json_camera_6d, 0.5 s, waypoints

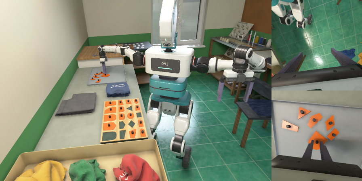R -336 -199 1945, 5 89 45, -4 -45 89, 27. L 526 48 977, 4 89 46, 100 -1 -8, 128. Base. Camera 1529, -4 -89 -46
{"right": {"position": [-0.336, -0.199, 1.945], "rotation": [-0.998, 0.059, -0.016, -0.041, -0.453, 0.891], "gripper": 0.027}, "left": {"position": [0.526, 0.048, 0.977], "rotation": [0.065, -0.462, 0.885, 0.997, -0.010, -0.078], "gripper": 0.128}, "base": [0.000, 0.000, 0.000]}

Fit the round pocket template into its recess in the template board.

{"right": {"position": [-0.333, -0.182, 1.956], "rotation": [-0.998, 0.060, -0.016, -0.042, -0.458, 0.888], "gripper": 0.027}, "left": {"position": [0.526, 0.048, 0.977], "rotation": [0.065, -0.461, 0.885, 0.997, -0.010, -0.078], "gripper": 0.128}, "base": [0.000, 0.000, 0.000]}
